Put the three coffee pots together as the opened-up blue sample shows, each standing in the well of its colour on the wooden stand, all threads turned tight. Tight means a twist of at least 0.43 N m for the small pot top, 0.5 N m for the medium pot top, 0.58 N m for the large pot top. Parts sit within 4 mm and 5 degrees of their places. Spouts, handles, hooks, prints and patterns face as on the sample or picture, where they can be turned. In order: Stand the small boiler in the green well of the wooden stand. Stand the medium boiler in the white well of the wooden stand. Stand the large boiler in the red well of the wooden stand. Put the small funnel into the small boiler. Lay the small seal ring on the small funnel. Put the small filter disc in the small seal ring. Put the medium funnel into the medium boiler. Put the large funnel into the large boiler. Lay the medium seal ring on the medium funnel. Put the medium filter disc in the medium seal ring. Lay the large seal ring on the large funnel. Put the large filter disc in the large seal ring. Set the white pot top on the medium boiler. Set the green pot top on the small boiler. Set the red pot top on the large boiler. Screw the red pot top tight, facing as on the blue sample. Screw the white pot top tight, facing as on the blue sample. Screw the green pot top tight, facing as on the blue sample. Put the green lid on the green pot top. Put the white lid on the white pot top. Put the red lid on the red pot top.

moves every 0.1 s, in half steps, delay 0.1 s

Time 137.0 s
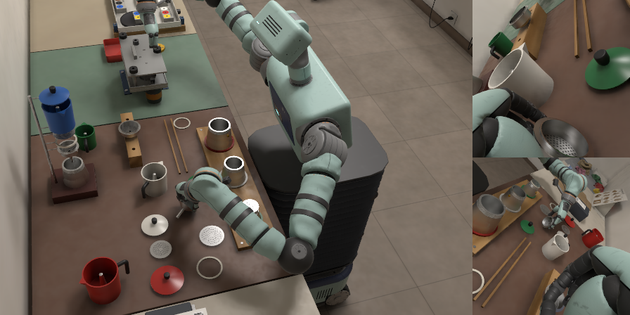C545 R443733603500600500520500402000t514533590i516542591m505536558e493713663 L477789484504600504576500435027t513486605i512430605m506463554e550764425

L501444497506504489500
L499436498514510482500
L497434499519512476500
L497434499518512474500
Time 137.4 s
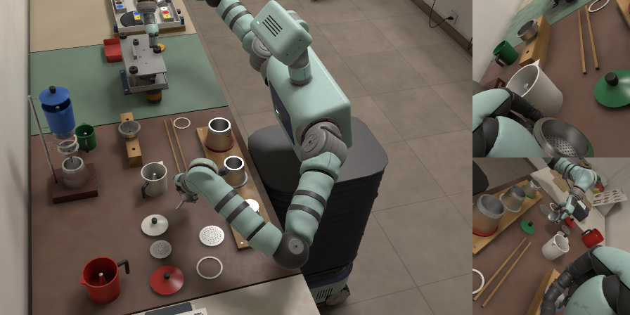C545 R443733603500600500520500402000t514533590i516542591m505536558e493713663 L477777484512599509574497432027t513486605i512430605m506462553e545758425

L500434500520514473500
L506434504520514475500
L516440513520512475500
L526452522520512473500
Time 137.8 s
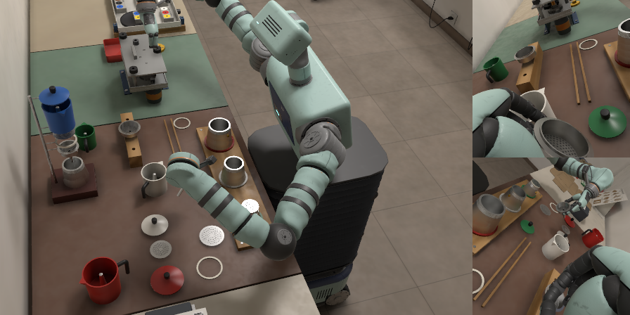C545 R443733603500600500520500402000t514533590i516542591m505536558e493713663 L478763485533592521565494425027t513486605i512430605m506462553e537751427

L536468531520514473500
L541482540518514474500
L544492543518512474500
L546498542520512473500
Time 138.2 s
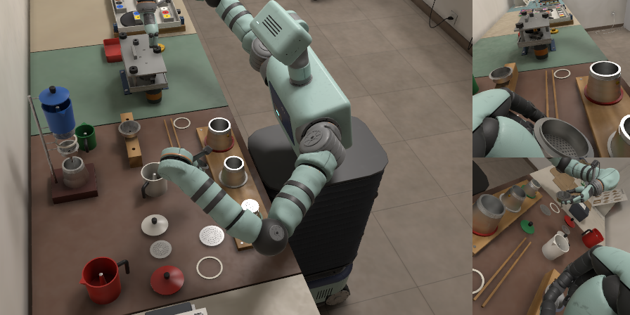C545 R443733603500600500520500402000t514533590i516542591m505536558e493713663 L485755492553580529556493417027t513486605i512430605m506462553e532751430

L546502542520512473500
L547502544520514473500
L547502544522514472500
L547502544520512473500e495556527
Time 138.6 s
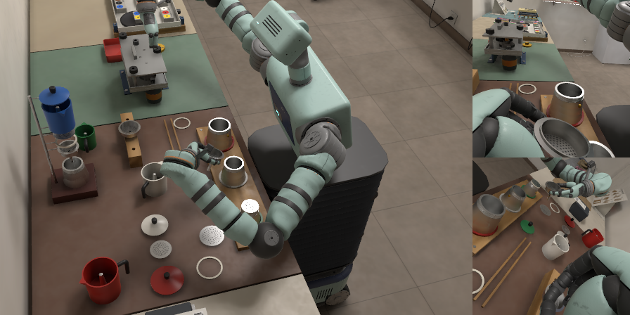C545 R443733603500600500520500402000t514533590i516542591m505536558e493713663 L496755502571562533546494411027t513486605i512430605m506462553e531760433

L546502542518512474500
L546502542517512476500
L540506536510506488500
L532510528
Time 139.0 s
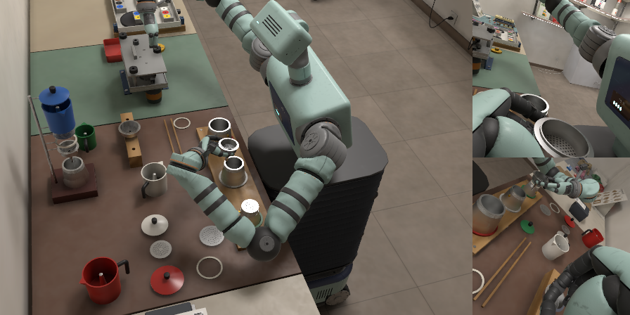C545 R443733604500600500520500402000t514533590i516542591m505536558e493713663 L507755512585542533537499407027t513486605i512430605m506462553e531772439

L520506514
L508500503
hold
hold
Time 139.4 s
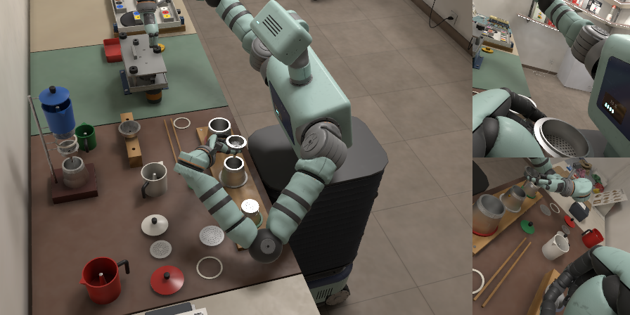C545 R443733604500600500520500402000t514533590i516542591m505536558e493713663 L511757515585540533536500407027t513486605i512430605m506462553e532775440

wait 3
Lt500481496
hold
hold
L504498499e500484489
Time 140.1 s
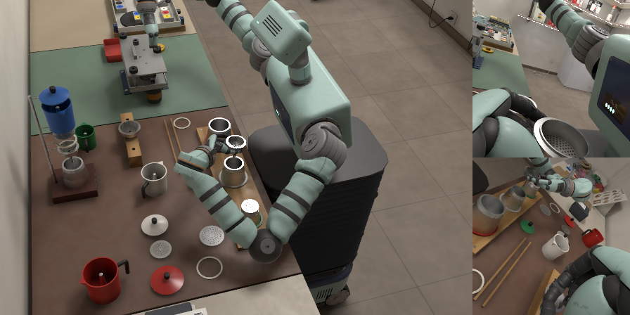C545 R443733604500600500520500402000t514533590i516542591m505536558e493713663 L511757515585540533536500407027t512486605i512430605m506462553e532775440

Le503452469
Le501428459
Re496496495 Le501418463
L502498499e501416470
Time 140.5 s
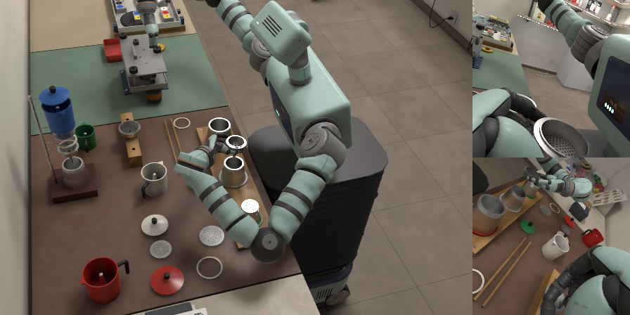C545 R443733603500600500520500402000t514533590i516542591m505536558e493713663 L511757515585540533536499407027t512486604i512430605m506462553e533766434

L502498499500500500500e500416477
Le497426486
Le498454494
hold
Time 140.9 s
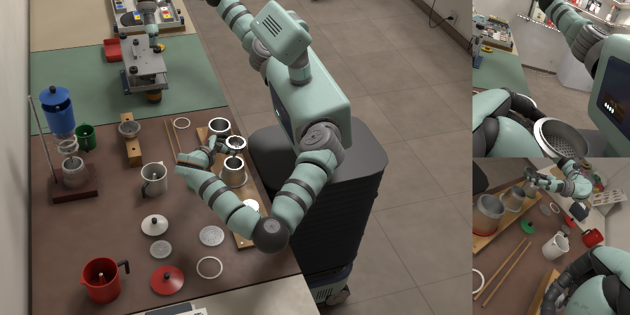C545 R443733604500600500520500402000t514533590i516542591m505536558e493712663 L511757515585540533536500407027t512486604i512430605m506462553e533748428

hold
hold
L500514496503500497500
L500534494508500493500
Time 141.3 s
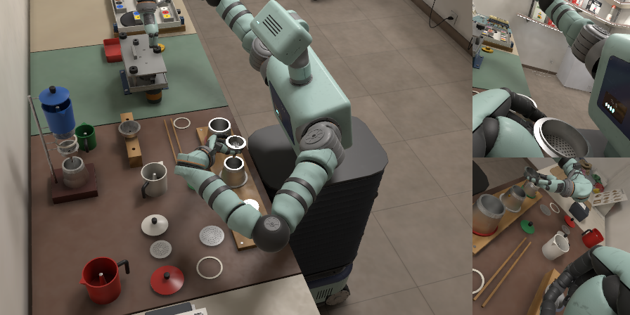C545 R443733603500600500520500402000t514533590i516542591m505536558e493712663 L511758515586540533536500407027t512486604i512430605m506462553e533746428

L500546494508500493500
L501550497507500495500
L502544499
L502530499502500499500
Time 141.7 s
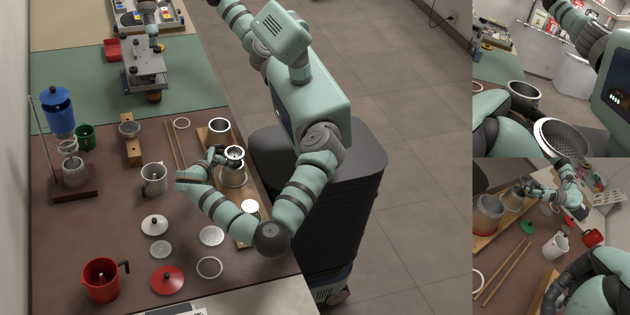C545 R443733603500600500520500402000t514533590i516542591m505536558e493712663 L510768514587533535536503407027t512486604i512430605m506462553e534753429

L504514500
hold
L502498499
hold
hold
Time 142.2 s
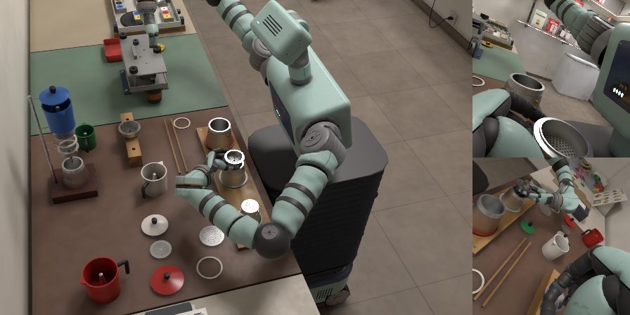C545 R443733603500600500520500402000t514533590i516542591m505536558e493712663 L510772514588533535536503407027t512486604i512430605m506462553e535755429

L501502502
L501506502
L503508501
L502506499t502481496
L502504499
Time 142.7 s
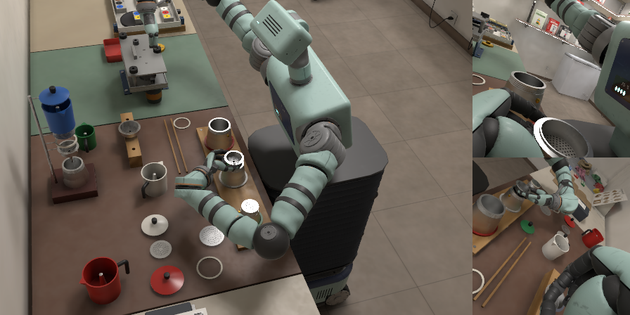C545 R443733603500600500520500402000t514533590i516542591m505536558e493712663 L510773515588533535536503407027t512486604i512430605m506462553e534756430

L502502499
L502500499
hold
hold
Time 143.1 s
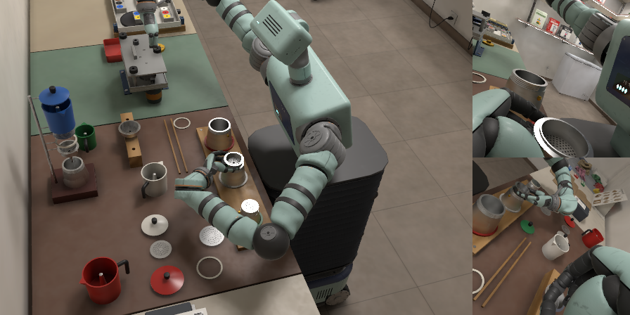C545 R443733603500600500520500402000t514533590i516542591m505536558e493712663 L510774515588533535536503407027t513486605i512430605m506462553e534756430

Lt501490499i501509500
Lt499500500i500501500
Lt500501500i500499500
L504498500t500502500i500499500
Lt500502500i500498500
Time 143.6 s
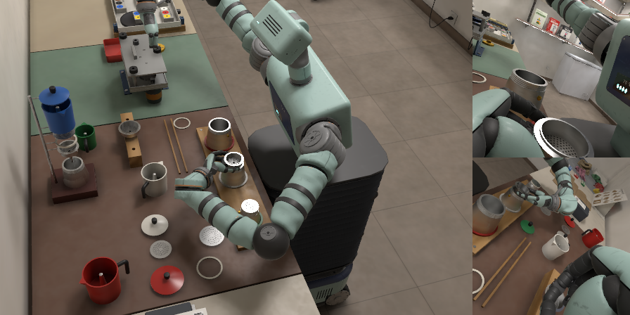C545 R443733603500600500520500402000t514533590i516542591m505536558e493712663 L510774515588533535536503407030t513488605i512428605m506462553e534756430

Lt500502500i500498500
Lt499512500i500492500m500501503
Lt500519499i501488500m500501506
Lt500516499i501489499m500502506
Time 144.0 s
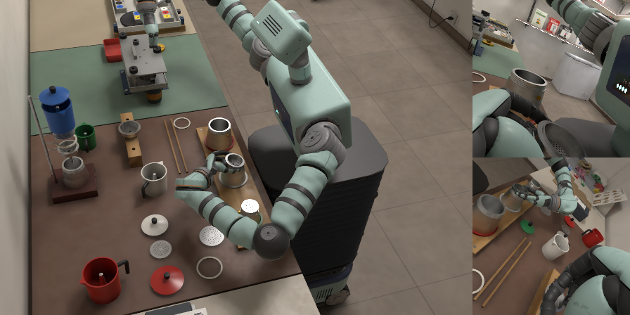C545 R443733603500600500520500402000t514533590i516542591m505536558e493712663 L510774515588533535536503407040t513495605i512422606m506463555e534756430

Lt500507499i500495499m500500505
Lt500501500i500501500m500500504
Lm500500502
L497490497m500500502
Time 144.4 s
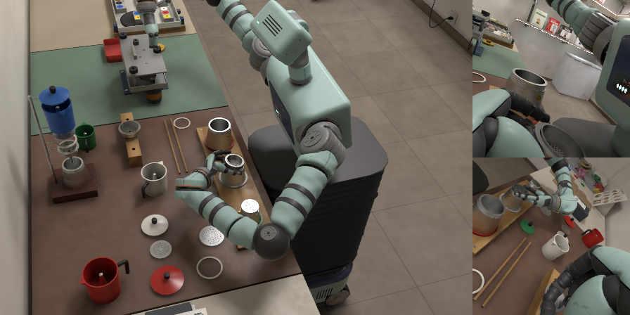C545 R443733603500600500520500402000t514533590i516542591m505536558e493712663 L510774515588533535536503407053t513506604i512415605m506464561e534756430

L485476493499500503500
L482472492500504511500m499499502
L490478495500512522500m500500501
L497482499499516530500
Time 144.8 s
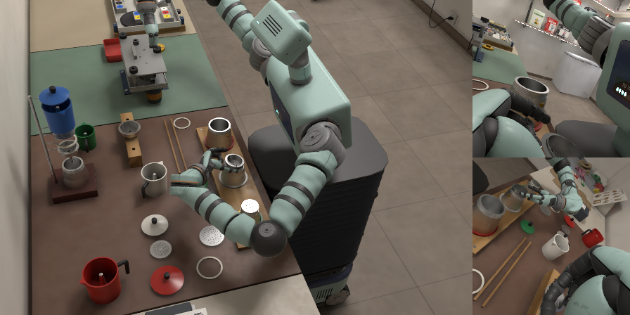C545 R443733603500600500520500402000t514533590i516542591m505536558e493712663 L507771513586538533534505406053t513505604i512416605m505463563e533754430

L498482501500518532500m500500499
L500482500500518532500
L503482501500516532500
L505482502500516532500
